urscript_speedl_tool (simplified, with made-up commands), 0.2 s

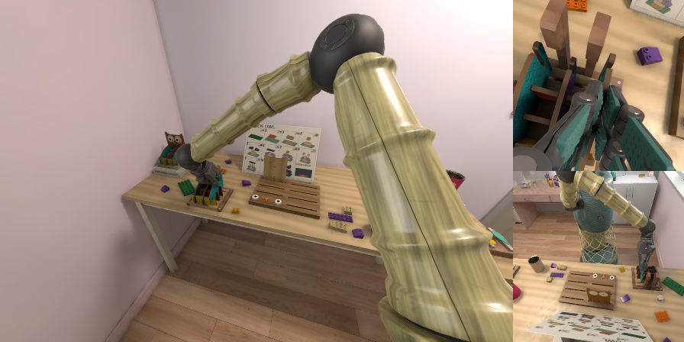R -186 453 630, 14 82 55, 97 0 -26, 5. Base. Head -8 33. Camera 571, 0 54 84, 100 0 0

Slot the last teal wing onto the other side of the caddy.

speedl(in_tool([-0.028, 0.000, 0.040, 0.00, 0.00, 0.00]), a=5)
rq_move(255)
set_base([0.000, 0.000, 0.00])
set_head([0.00, 0.00])
